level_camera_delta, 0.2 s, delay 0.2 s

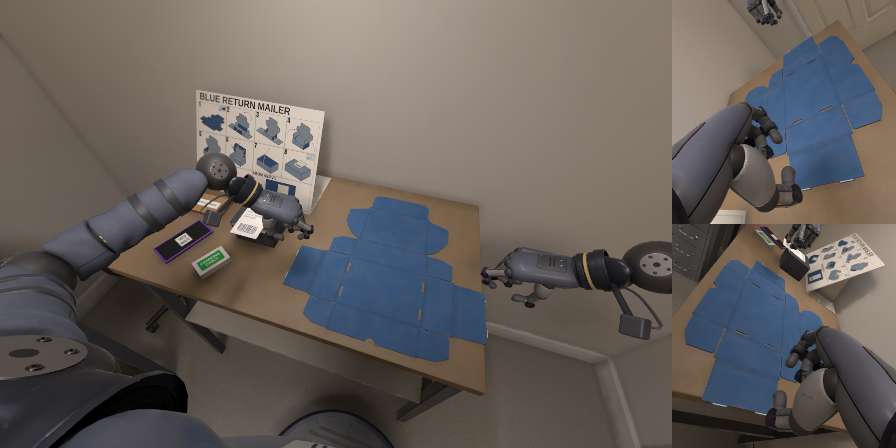R 335 504 255, -11 99 6, -85 -13 50, 18, tips 17 23 106, 17 70 107, 6 43 74, -10 40 66, -22 40 59. L -104 505 393, 13 99 -2, -99 13 8, 18, tips 17 -23 106, 17 -70 107, 6 -43 74, -10 -40 66, -21 -39 60. Base. Head 17 49. Camera 614, 0 75 66, 100 0 0

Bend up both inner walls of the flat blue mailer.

R507585493501485501501t500500500i500500500m500500500r500499500l500500501 L499582499500516499501t500500500i500500500m500500500r500500500l500500501 B500500500
